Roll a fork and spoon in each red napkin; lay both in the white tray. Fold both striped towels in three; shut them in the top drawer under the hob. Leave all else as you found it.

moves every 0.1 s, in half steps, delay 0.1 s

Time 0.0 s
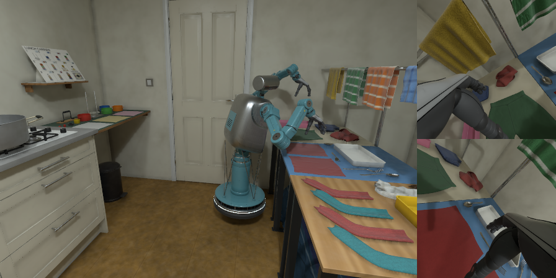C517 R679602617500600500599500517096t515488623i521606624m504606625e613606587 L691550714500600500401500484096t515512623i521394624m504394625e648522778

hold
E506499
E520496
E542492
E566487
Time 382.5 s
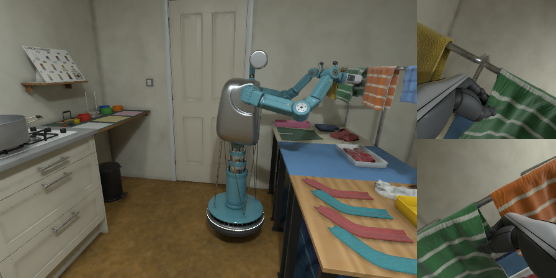C517 R722521603559534573578500438000t515542626i520553626m503549626e628556560 L733519654522534409403500476000t516463625i524452625m504453626e658556724

R450498507500484500500 L445514508502510502500
R451496509500482500500 L440516507502512502500
R451498509500482500500 L438518507502512502500t496483493
R458496505500486500500 L448512505502510502500
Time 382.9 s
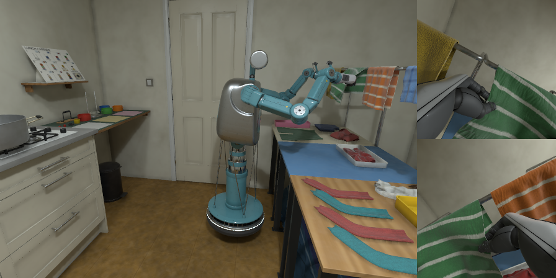C517 R712521604550534580585500447000t515542626i520553626m503549626e624559555 L723519656517533407402500482000t522455623i528441628m504456624e657560730

R468498504500490500500 L456514502504508501500
R480496504 L470506501502506500500
hold
hold
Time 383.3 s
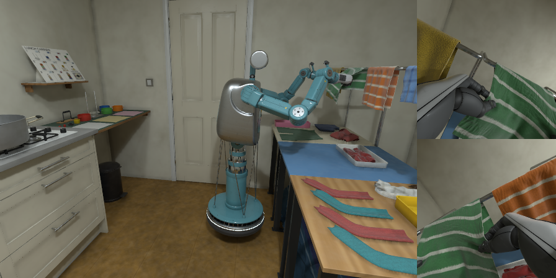C517 R707521605545534583588500452000t515542626i520553626m503549626e622561552 L718519657514533407401500485000t524452622i529438628m505458623e655562732

hold
hold
hold
hold
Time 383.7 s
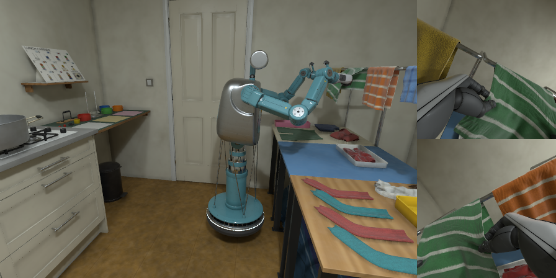C517 R707521605545534583588500452000t515542626i520553626m503549626e622561552 L718519657514533407401500485000t524452622i529438628m505458623e655562732

hold
hold
hold
hold
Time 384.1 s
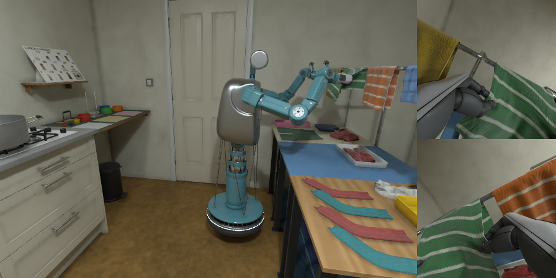C517 R707521605545534583588500452000t515542626i520553626m503549626e622561552 L718519657514533407401500485000t524452622i529438628m505458623e655562732

hold
hold
hold
hold
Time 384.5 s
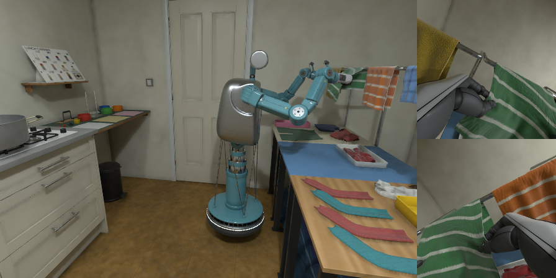C517 R707521605545534583588500452000t515542626i520553626m503549626e622561552 L718519657514533407401500485000t524452622i529438628m505458623e655562732

L501510496502500500500
L519508493502498500500
L529504493502496500500
L535500494502496500500
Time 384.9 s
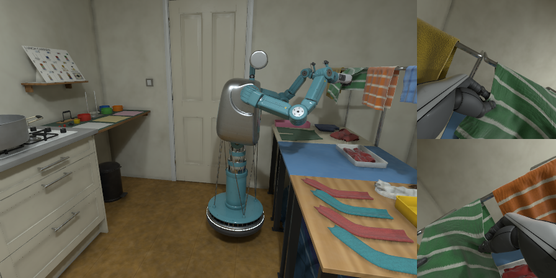C517 R706521605545534583588500452000t515542626i520553626m503549626e622561552 L721520656515534407401499484000t523454622i528441628m505459623e656561731

L540498495502494498500
L538498495500494498500
L524496498
L510498498500498500500
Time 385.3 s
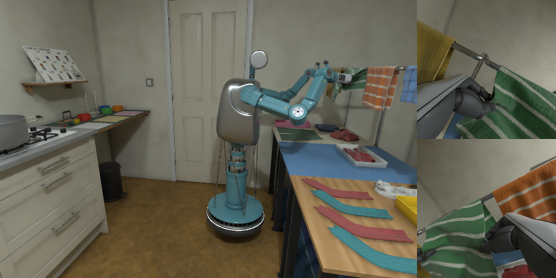C517 R706521605545534583588500452000t515542626i520553626m503549626e622560552 L728520655518534408402500480000t520456623i527445627m505459623e657558727

hold
hold
hold
hold
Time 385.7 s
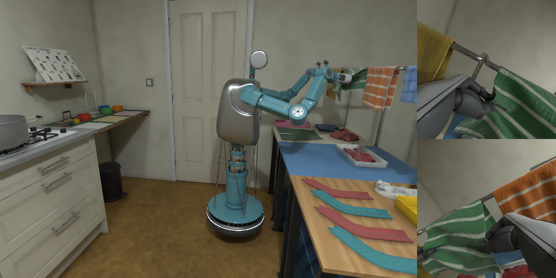C517 R706521605545534583588500452000t515542626i520553626m503549626e622560552 L729520655519534408402500480000t520456623i527445627m505459623e658558727

hold
hold
hold
hold
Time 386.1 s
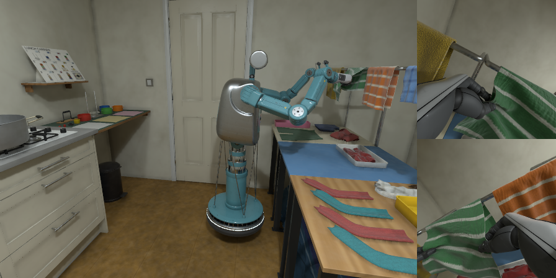C517 R706521605545534583588500452000t515542626i520553626m503549626e622561552 L729520655519534408402500480000t520456623i527445627m505459623e658558727

hold
L505500503500498500500t497487495i493518493m500499500
L507500507t496498499i494508497m499490502
L512500510500496500500t496512501i496494499m499481503
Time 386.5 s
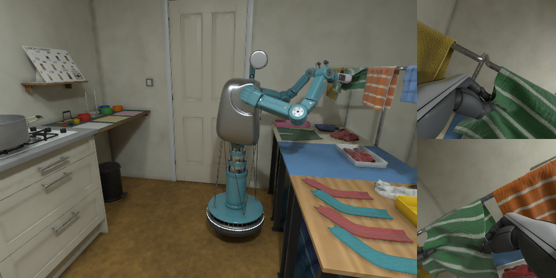C517 R706521605545534583588500452000t515542626i520553626m503549626e622561552 L730520656520534408402500479000t519456623i525445627m505459623e658558727

L513500516500494500500t496518501i498488499m499476503
L510500521500494500500t496520501i498488497m500479502
L506500523500496500500t498511501i499490499m501487501
L504500524t499504500i499497499m500495500
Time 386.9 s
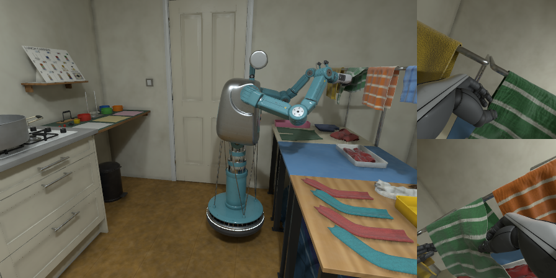C517 R706521605545534583588500452000t515542626i520553626m503549626e622561552 L732520659523534409403500476023t515473624i521434625m504435625e658558728

L502500522500498500500m500499500
L500500522500496500500t500499500
L500502522
L499502518500498500500
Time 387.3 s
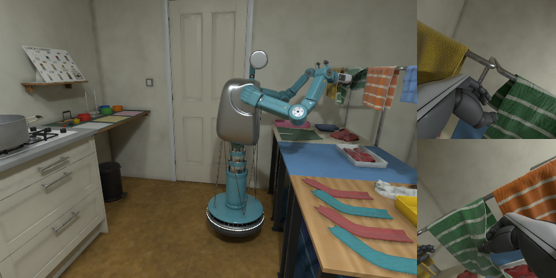C517 R706521605545534583588500452000t515542626i520553626m503549626e622561552 L732519664525534409404500474027t515474624i521432625m504432625e657558730

L500500514i500501501
hold
hold
hold
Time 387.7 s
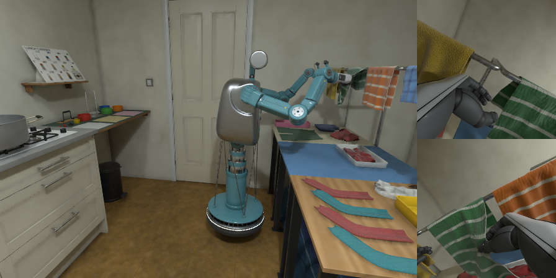C517 R706521605545534583588500452000t515542626i520553626m503549626e622561552 L732520666525534409404500473026t515474624i521433626m504432625e656558732

hold
hold
hold
hold
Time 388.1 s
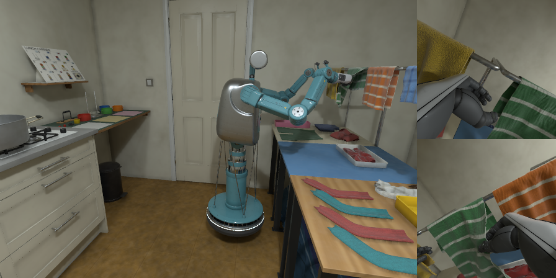C517 R706521605545534583588500452000t515542626i520553626m503549626e622561552 L732520666525534409404500473026t515474624i521433626m504432625e656558732

hold
hold
hold
hold
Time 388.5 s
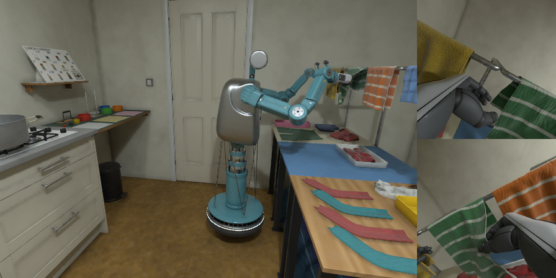C517 R706521605545534583588500452000t515542626i520553626m503549626e622561552 L732520666525534409404500473026t515474624i521433626m504432625e656558732

hold
hold
hold
hold
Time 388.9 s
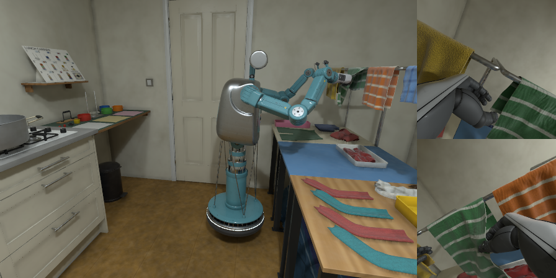C517 R706521605545534583588500452000t515542626i520553626m503549626e622561552 L732520666525534409404500473026t515474624i521433626m504432625e656558732

hold
hold
hold
hold
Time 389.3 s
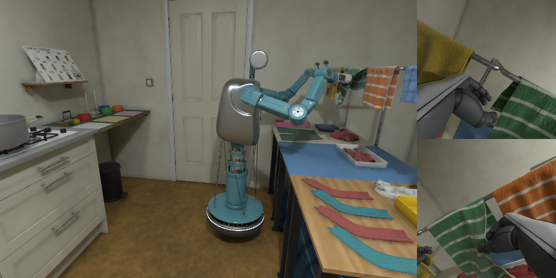C517 R706521605545534583588500452000t515542626i520553626m503549626e622561552 L732520666525534409404500473026t515474624i521433626m504432625e656558732

hold
hold
hold
hold
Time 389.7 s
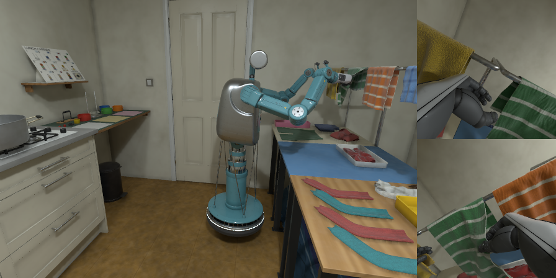C517 R706521605545534583588500452000t515542626i520553626m503549626e622561552 L732520666525534409404500473026t515474624i521433626m504432625e656558732

hold
hold
hold
hold
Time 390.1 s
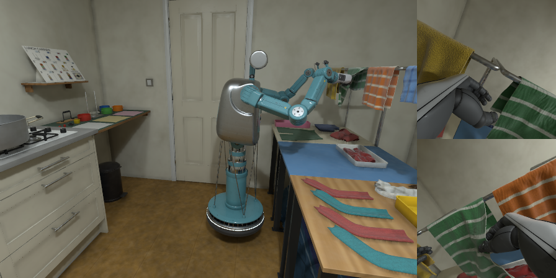C517 R706521605545534583588500452000t515542626i520553626m503549626e622561552 L732520666525534409404500473026t515474624i521433626m504432625e656558732

hold
hold
hold
hold
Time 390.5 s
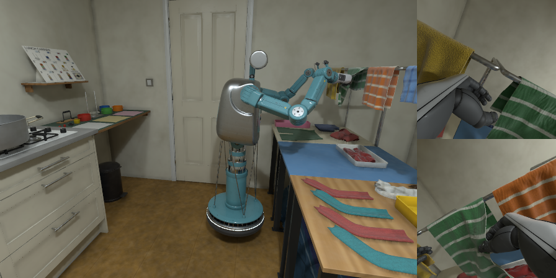C517 R706521605545534583588500452000t515542626i520553626m503549626e622561552 L732520666525534409404500473026t515474624i521433626m504432625e656558732

hold
hold
hold
hold
hold
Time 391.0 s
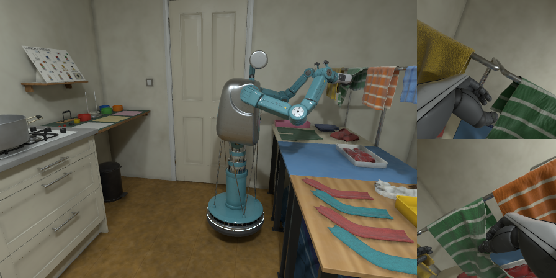C517 R706521605545534583588500452000t515542626i520553626m503549626e622561552 L732520666525534409404500473026t515474624i521433626m504432625e656558732

L498508498
L497514496
L499522494e495512507
L500528490
L500534486
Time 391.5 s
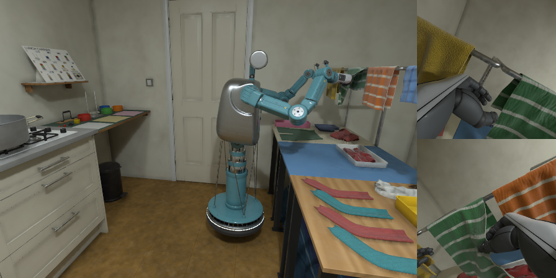C517 R706521605545534583588500452000t515542626i520553626m503549626e622561552 L732522666525534409404500473026t515474624i521433626m504432625e656560733

L499534482
L502534479
L506530475
L509526472
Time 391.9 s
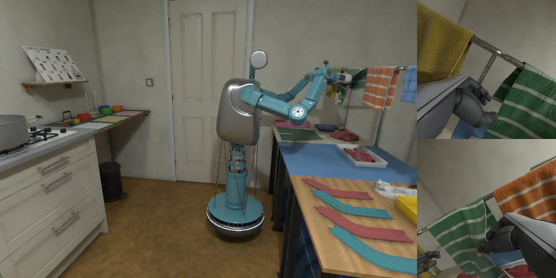C517 R706521605545534583588500452000t515542626i520553626m503549626e622561552 L732529662525534409404500473026t515474624i521433626m504432625e655565732

L513520469
L512514465
L509504462
L504500463
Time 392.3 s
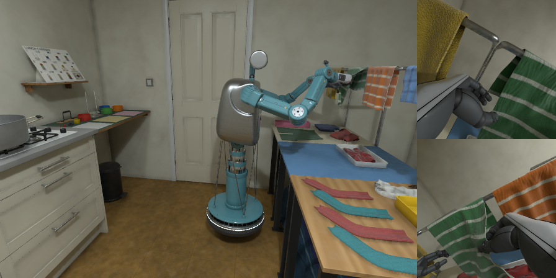C517 R706521605545534583588500452000t515542626i520553626m503549626e622561552 L735534656525534409404500473026t515474624i521433626m504432625e655566727

L498498468
L496498476
L497496482
hold
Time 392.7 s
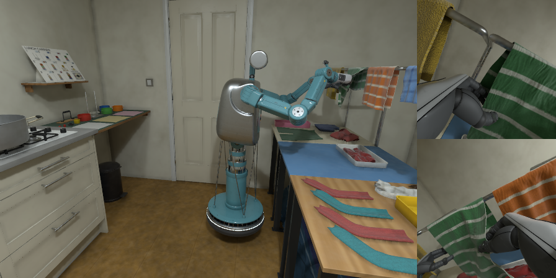C517 R706521605545534583588500452000t515542626i520553626m503549626e622561552 L735534649525534409404500473026t515474624i521433626m504432625e656565722

hold
L500500500
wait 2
Lt500495500i500507500m500505500
hold
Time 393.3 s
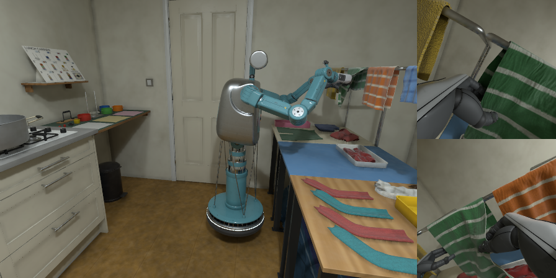C517 R706521605545534583588500452000t515542626i520553626m503549626e622561552 L734533647525534409404500473026t515474624i521433626m504432625e656565721

Lt500495500i500507499m500505500
Lt500495500i500507499m500505500
Lt500496500i500506500m500505500
Lt500495500m500505500
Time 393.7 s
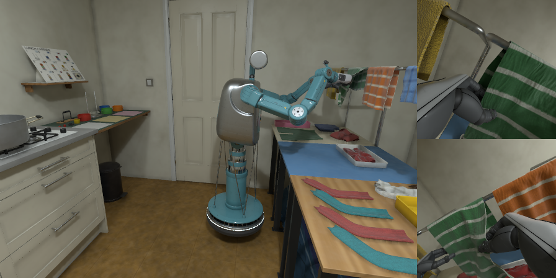C517 R706521605545534583588500452000t515542626i520553626m503549626e622561552 L734533647525534409404500473012t515468625i521442625m504439625e656565721

Lt500495500i500505500m500505500
Lt500495500i500506500m500505500
Lt500495500i500506499m500505500
Lt500495500i500506499m500505500
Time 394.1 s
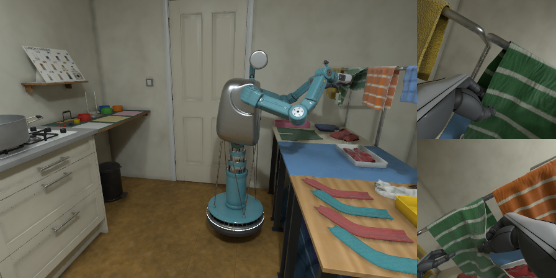C517 R706521605545534583588500452000t515542626i520553626m503549626e622561552 L734533647525534409404500473001t515463625i521448626m504445625e656565721

Lt500494500m500506500
Lt500497499m500506499
Lt500494498i500504499m500502499
Lt501487496i499509497m500504498
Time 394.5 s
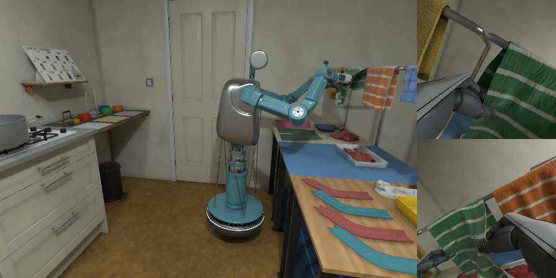C517 R706521605545534583588500452000t515542626i520553626m503549626e622561552 L734533647525534409404500473000t515463626i521448626m504449626e656565721

Lt502479493i499513495m501505497
Lt502475491i498515494m501507496
hold
hold
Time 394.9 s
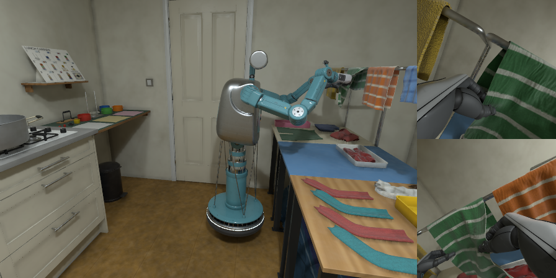C517 R706521605545534583588500452000t515542626i520553626m503549626e622561552 L734533647525534409404500473000t515462626i522449626m504449625e656565721

hold
hold
hold
hold
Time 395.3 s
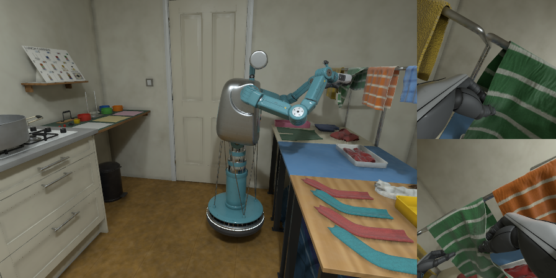C517 R706521605545534583588500452000t515542626i520553626m503549626e622561552 L734533647525534409404500473000t515462626i521449626m505450625e656565721

hold
hold
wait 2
R498502500 L489494504500502500500
R494502499 L473488511500504500500
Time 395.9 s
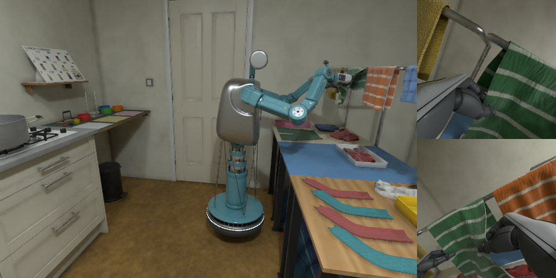C517 R706521605545534583588500452000t515542626i520553626m503549626e622561552 L734533647525534409404500473000t515462626i521449626m505450625e656565721

R490502500 L458482518500506500500
R486502500 L447476522500508500500
R484504501 L443474522500510500500e495498538
R484504501 L441472523500510500500
